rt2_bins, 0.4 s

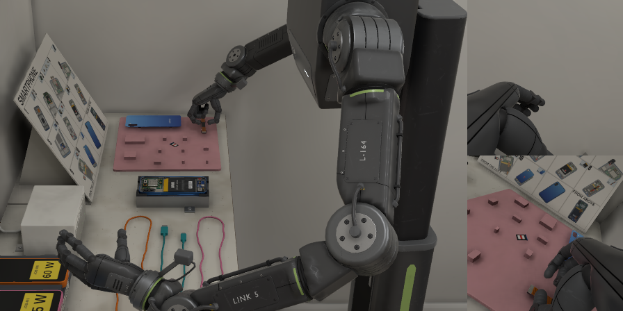R 244 -551 32, 5 21 -98, 100 -6 4, 8, tips 14 24 90, 15 54 91, 5 36 62, -8 34 55, -18 32 50. L 510 269 249, 30 -94 17, -91 -34 -23, 81, tips 13 10 103, 18 -89 104, 3 -89 105, -11 -90 102, -24 -88 86. Base. Camera 450 1328 971, -13 -87 -48, -99 14 3

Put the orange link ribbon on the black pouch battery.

0 128 131 115 128 127 127 228 128 128 128 128 128 128 128 128 128 128 128 128 128 128 128 128 128 128 128 128 128 0 128 128 128 128 128 128 128 128 128 128 128 128 128 128 128 128 128 128
